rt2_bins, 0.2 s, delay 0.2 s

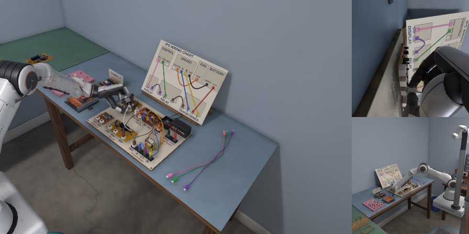R 794 157 856, 21 -80 -56, 97 10 22, 0, tips 20 54 152, 26 81 156, 9 64 89, -15 61 80, -31 60 72. Base. Camera 114 -591 1719, 62 42 -66, 63 -77 11

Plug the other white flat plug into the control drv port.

0 128 128 128 128 128 128 252 128 126 128 128 131 128 128 128 128 128 128 128 128 128 128 128 128 128
